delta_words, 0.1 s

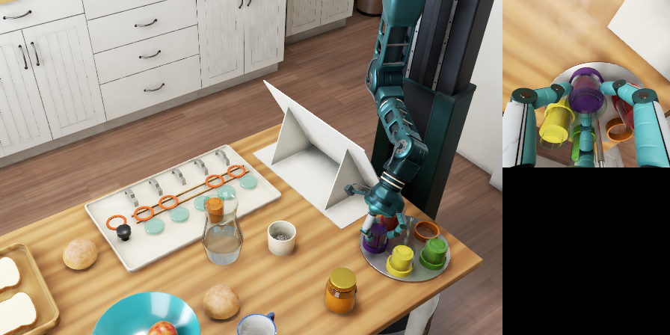R 338 1092 1023, 0 100 0, 75 0 66, 49, tips 0 -33 151, 29 16 151, -28 16 151. Base. Camera 1155, 0 65 76, 100 0 0

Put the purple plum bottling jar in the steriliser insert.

R down 1 tipaway 0 close 24t500505498i494496499m506496498 B500500500
